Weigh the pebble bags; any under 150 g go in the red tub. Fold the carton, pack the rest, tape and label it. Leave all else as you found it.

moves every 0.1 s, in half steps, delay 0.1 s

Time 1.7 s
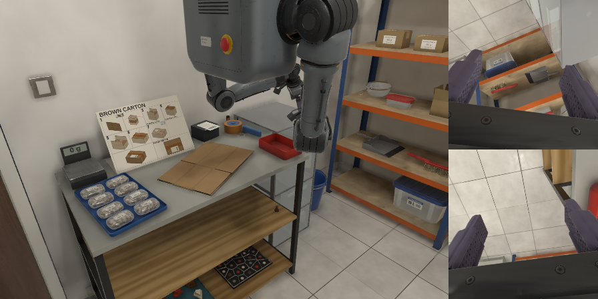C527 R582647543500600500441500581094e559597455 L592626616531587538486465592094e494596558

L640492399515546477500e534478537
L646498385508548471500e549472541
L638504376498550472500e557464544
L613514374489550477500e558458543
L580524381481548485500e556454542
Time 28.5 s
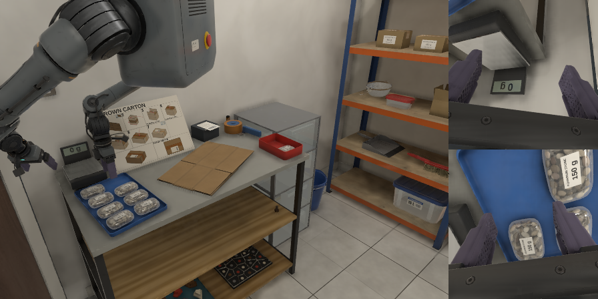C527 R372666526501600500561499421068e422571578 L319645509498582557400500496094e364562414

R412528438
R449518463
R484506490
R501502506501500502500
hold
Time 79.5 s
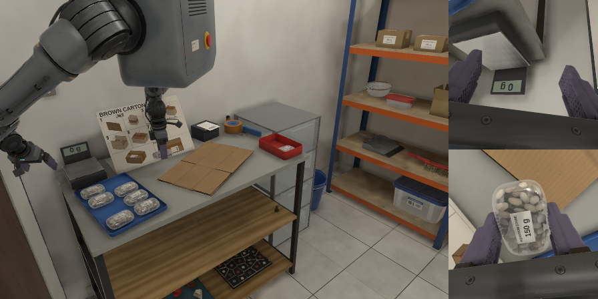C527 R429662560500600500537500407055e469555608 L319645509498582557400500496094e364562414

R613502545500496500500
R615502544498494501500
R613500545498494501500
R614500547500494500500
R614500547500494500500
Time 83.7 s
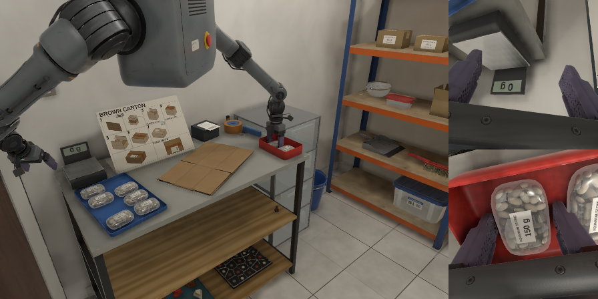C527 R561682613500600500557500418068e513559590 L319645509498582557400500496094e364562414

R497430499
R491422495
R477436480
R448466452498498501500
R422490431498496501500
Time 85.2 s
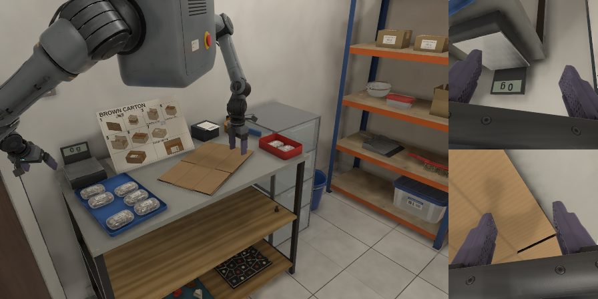C527 R508664566500600501562500422068e496533611 L319645509498582557400500496094e364562414

R412500420498496501500
R412500420500496500500
R414500419
R412500418500496500500
R411500421
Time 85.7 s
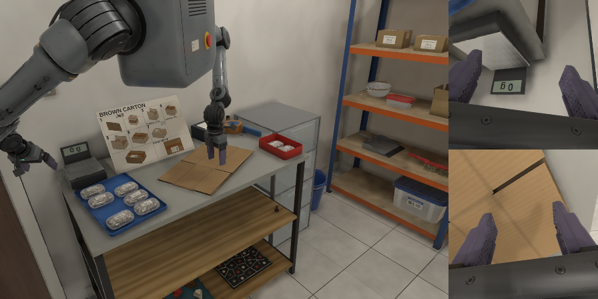C527 R484665543500600500564500424068e492546608 L319645509498582557400500496094e364562414

R412500420500498500500
R414500419500496500500
R412500418
R412500420500498500500
R414500419499496498500e507596408
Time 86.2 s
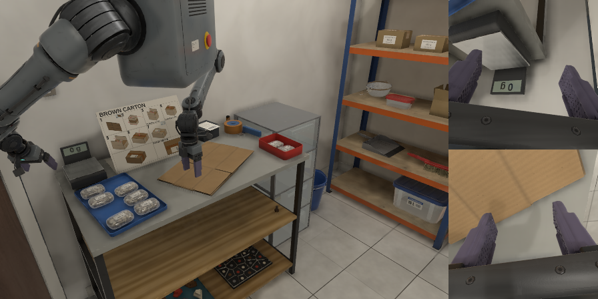C527 R459664521500600500567501426068e485566599 L319645509498582557400500496094e364562414

R414500419499496498500e521600379
R413500422500496500500e527592358
R416500423e515578353
R415500421502496499500e488562361
R411502421
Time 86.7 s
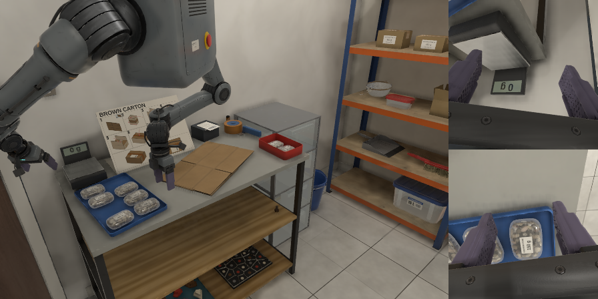C527 R435665499500600500569500428068e489591565 L319645509498582557400500496094e364562414

R409504422500498500500
R409510426
R410518428501498502500
R409526431
R417526438
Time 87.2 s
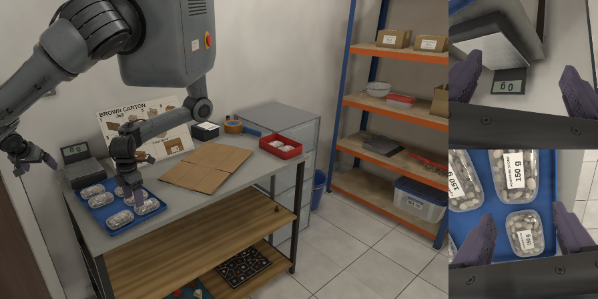C527 R410668477500600501571500429068e470600539 L319645509498582557400500496094e364562414

R452514465498500501500
R487504491
hold
hold
R498522496500500500508
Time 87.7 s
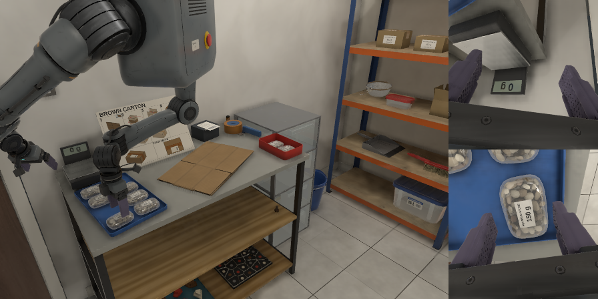C527 R401671471500600500571500429068e457600533 L319645509498582557400500496094e364562414

R498544492500498500500
R498550492
R498546492
R500528496
hold
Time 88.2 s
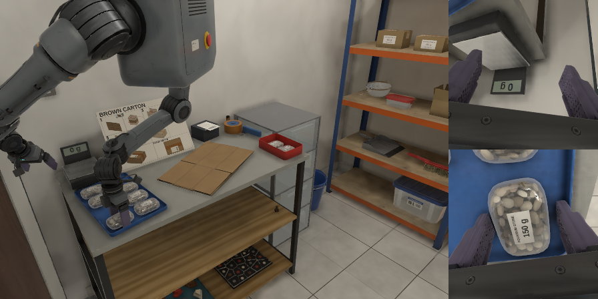C527 R400682469500600501571500430076e450599535 L319645509498582557400500496094e364562414

R500500500
hold
hold
hold
R500500500500500500464
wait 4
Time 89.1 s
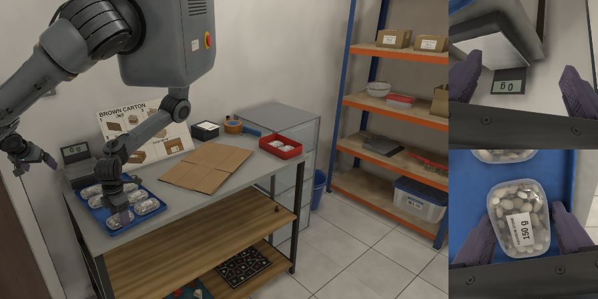C527 R400682469500600500571500430059e449599535 L319645509498582557400500496094e364562414

hold
R500480500
R502444499
R498424501
R492426511500504500500
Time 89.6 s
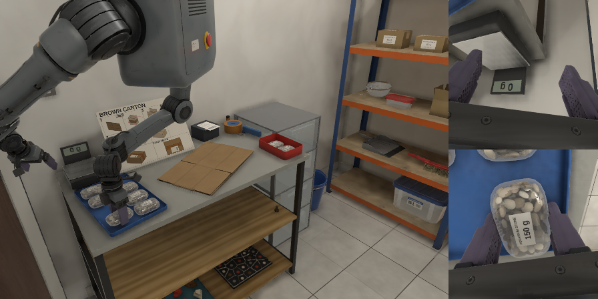C527 R401676469500600500571500430055e453599534 L319645509498582557400500496094e364562414

R476444534500510500500
R454468562502516499500
R440486582502522499500
R433496590500524500500
R433498595500526500500
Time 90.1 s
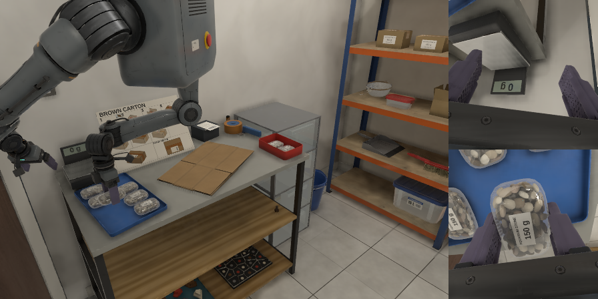C527 R391664482500600500562500422055e461600529 L319645509498582557400500496094e364562414

R431498596501526502500e466496512
R428498595501526502500e457494516
R427498597502526499500
R433500595500526500500
R431500596501526502500
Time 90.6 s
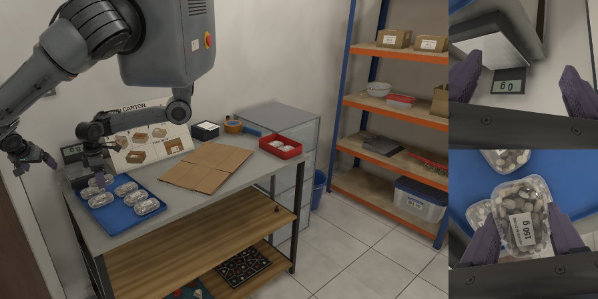C527 R372664509501600500541499409055e451599532 L319645509498582557400500496094e364562414

R430498598501526502500
R429496597500526500500
R432498593500526500500
R430498594501524502500
R436506589503522501500
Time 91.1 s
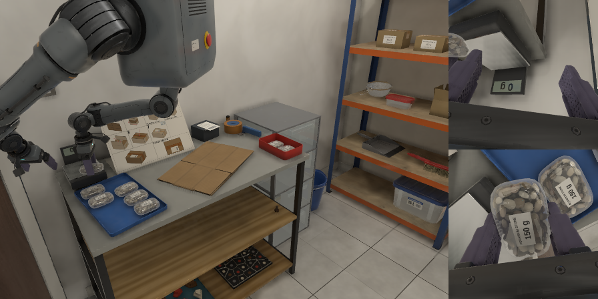C527 R353664535501600499517499401055e436594541 L319645509498582557400500496094e364562414

R445516575501520502500
R464528551501514502500
R486536522
R499532503
R501516497500500500500
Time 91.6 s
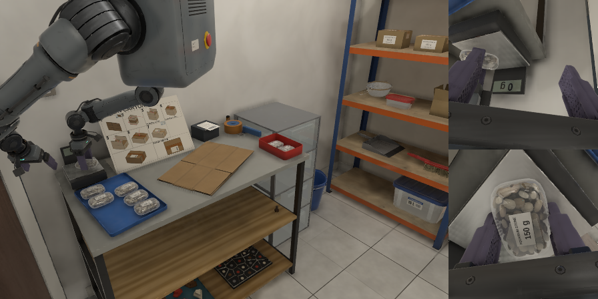C527 R340670552500600500502500400055e423585550 L319645509498582557400500496094e364562414

hold
R500498500
hold
R502500499500500500521
hold
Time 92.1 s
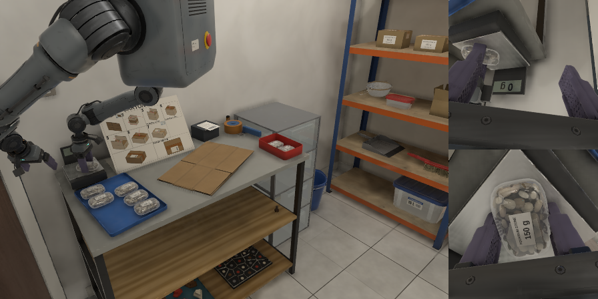C527 R341672552500600500502500400055e422585550 L319645509498582557400500496094e364562414

hold
hold
R500500500
hold
hold
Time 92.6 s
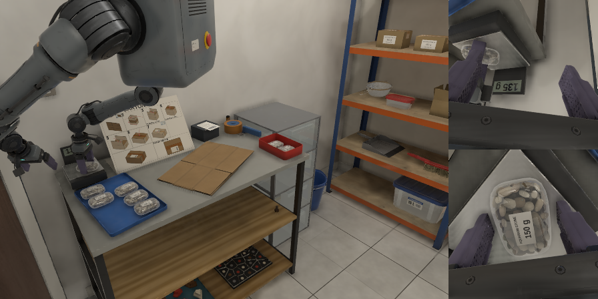C527 R341672552500600500502500400076e422585550 L319645509498582557400500496094e364562414

hold
hold
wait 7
R500500500500500500464
hold
hold
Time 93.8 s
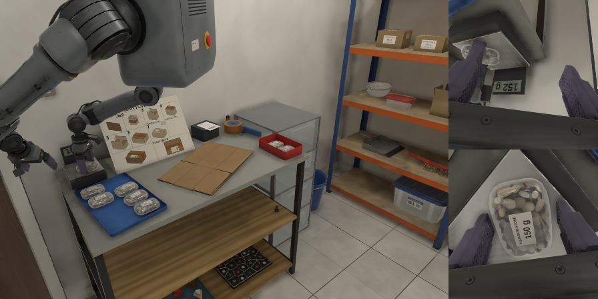C527 R341672552500600500502500400076e422585550 L319645509498582557400500496094e364562414

hold
hold
hold
R503484496
R509456487500496500500
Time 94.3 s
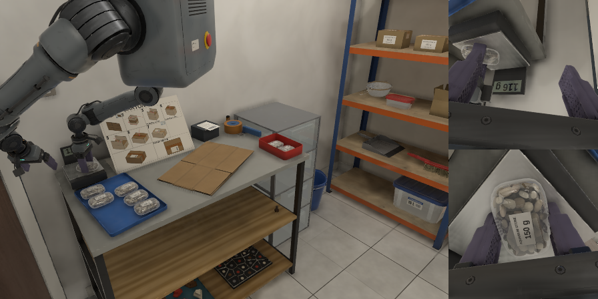C527 R341672552500600500502500400055e422585550 L319645509498582557400500496094e364562414

R525452464500490500500
R548474434500482500500
R564494411499478498500
R569500404501474497500
R569500404500474500500
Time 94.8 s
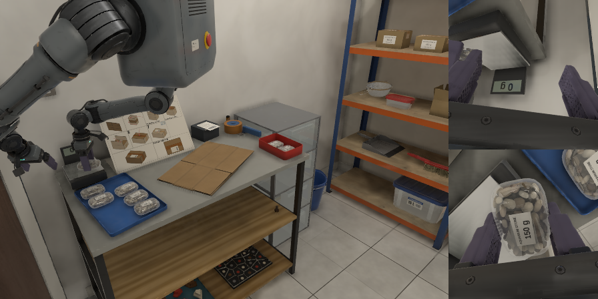C527 R350664539500600500514500401055e434593543 L319645509498582557400500496094e364562414

R569500404500474500500
R569500404499474498500
R568500402499474498500
R568500402499474498500
R569500404500474500500
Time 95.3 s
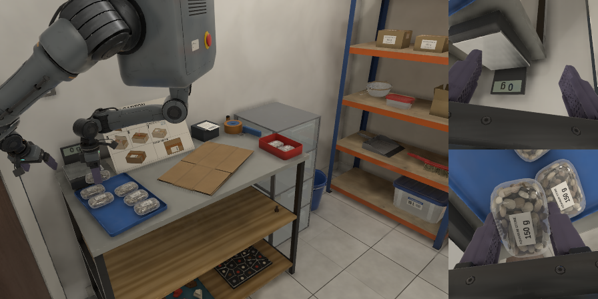C527 R370664512500600500538500408055e451599533 L319645509498582557400500496094e364562414

R569500404500474500500
R570502406499474498500
R567500405497474499500
R567498405498474501500
R561508415500478500500
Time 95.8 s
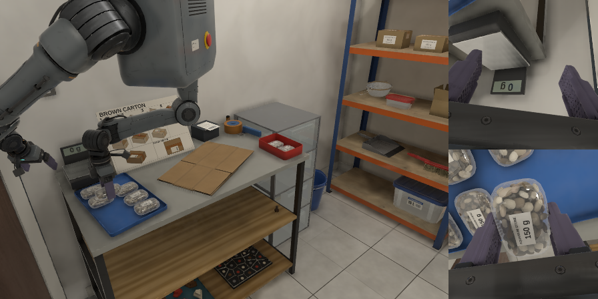C527 R389664485500600500560500420055e460600530 L319645509498582557400500496094e364562414

R549526432499482498500e478498504
R530546457499488498500
R512566483
R503570496
R499556503
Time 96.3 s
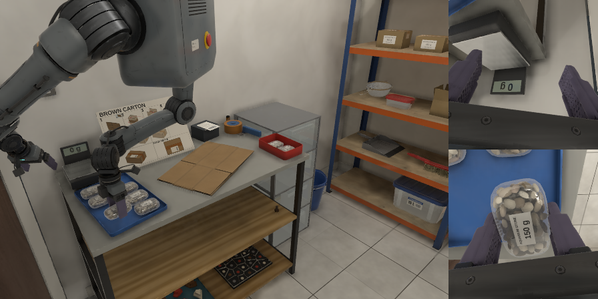C527 R401674469500600501571500430055e453599533 L319645509498582557400500496094e364562414

R497534504
R499514503
R498502501
hold
hold
R500500500500500500521
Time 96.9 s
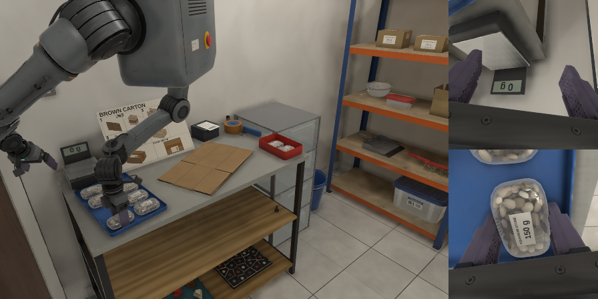C527 R401682469500600500571500430055e449598535 L319645509498582557400500496094e364562414

hold
hold
hold
hold
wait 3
R499484498
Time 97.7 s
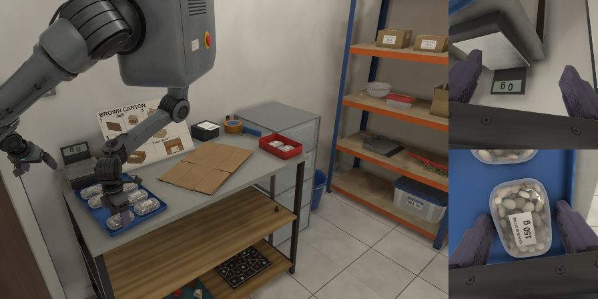C527 R401682469500600500571500430076e449598536 L319645509498582557400500496094e364562414

R499452498
R508440507
R523452524500504500500
R543472543502508499500
R562492559502512499500
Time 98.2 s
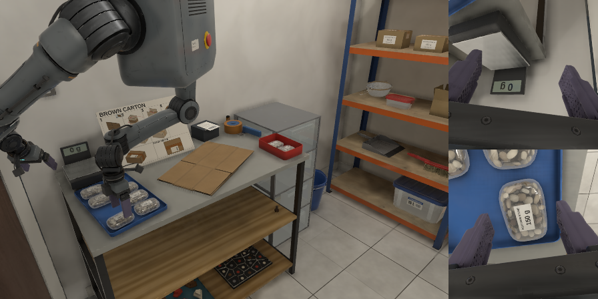C527 R404671473500600499570500428076e457600535 L319645509498582557400500496094e364562414

R572504570500514500500
R574506575500514500500
R558504556500510500500
R527502524
hold
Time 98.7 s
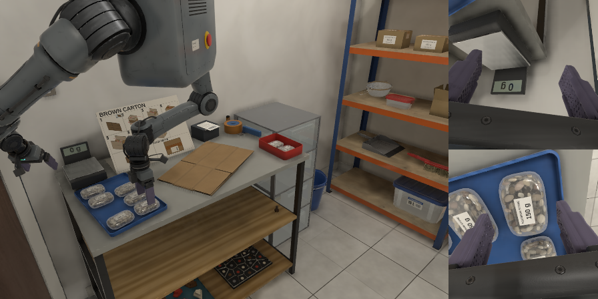C527 R421671489500600500562500421076e476598551 L319645509498582557400500496094e364562414

R499502498
hold
R501500502
R499512498
R499532494
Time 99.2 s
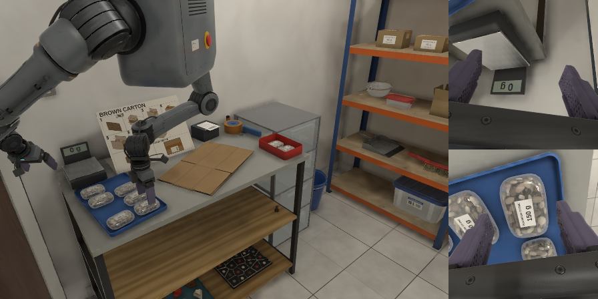C527 R421671489500600500562500421076e476598552 L319645509498582557400500496094e364562414

R497546495e451498519
R497550493e452498515
R497538495e468498507
R501516497
R500502500
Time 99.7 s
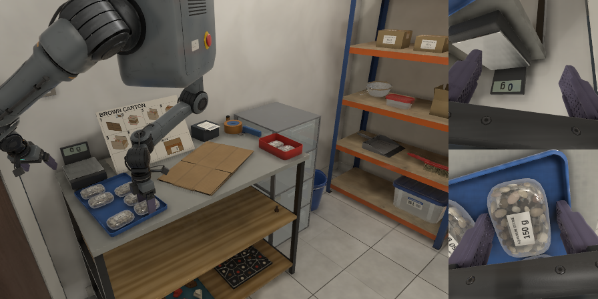C527 R420682487500600500562500421076e466597556 L319645509498582557400500496094e364562414

hold
hold
R500500500500500500464
hold
hold
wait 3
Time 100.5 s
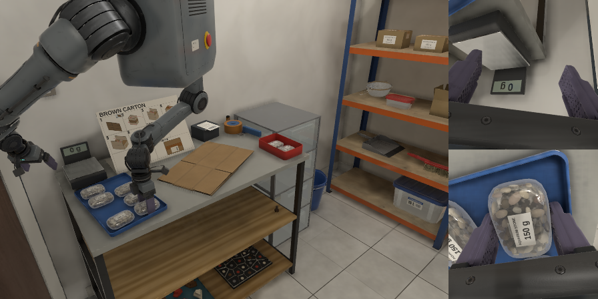C527 R420682488500600500562500421059e466597556 L319645509498582557400500496094e364562414

R499480498
R501444497
R496424500
R488426508500502500500
R467442527502508499500
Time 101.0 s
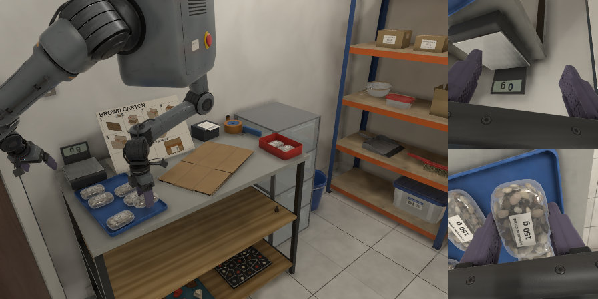C527 R420672487500600499562500421055e473598552 L319645509498582557400500496094e364562414

R442468550502514499500
R420488565502518499500
R410496575503520501500
R407498574501522502500
R406498577501522502500
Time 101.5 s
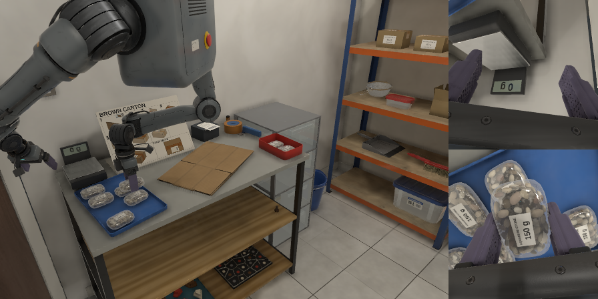C527 R403664501501600500550500414055e478600536 L319645509498582557400500496094e364562414

R406498577500522500500
R405498575500522500500
R407498574501522502500
R406496577503522501500
R406496577501522502500e410484535
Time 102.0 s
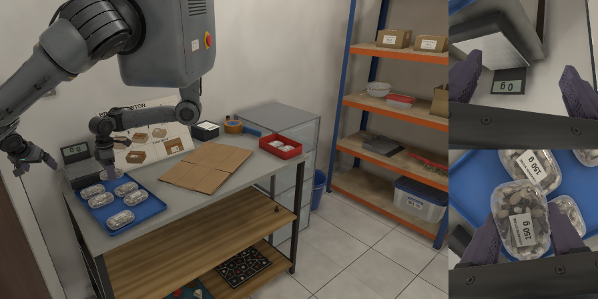C527 R378664522501600499531499405055e460600533 L319645509498582557400500496094e364562414

R404498573501522502500
R408498576500522500500
R410498575500520500500
R413504569501520502500
R426516558501518502500
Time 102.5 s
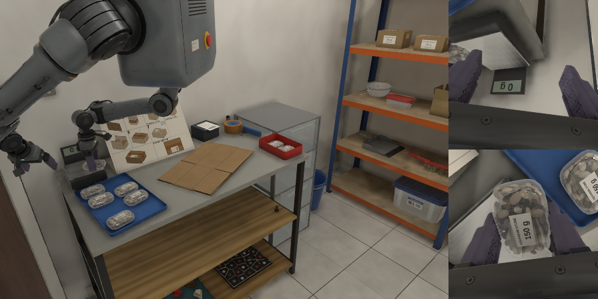C527 R352664543501600499511499401055e435593544 L319645509498582557400500496094e364562414

R451528541501512502500
R480536519
R497532504
R502516499
hold
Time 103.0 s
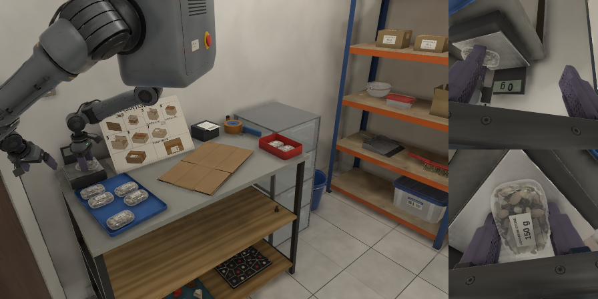C527 R341671552500600500501500400055e422585551 L319645509498582557400500496094e364562414

hold
hold
hold
R500500500500500500521
hold
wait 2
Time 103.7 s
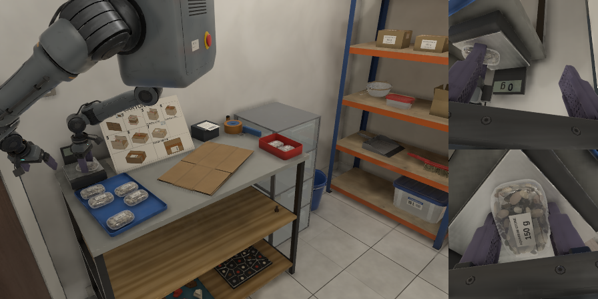C527 R341672552500600500501500400055e422585551 L319645509498582557400500496094e364562414

hold
hold
hold
hold
hold
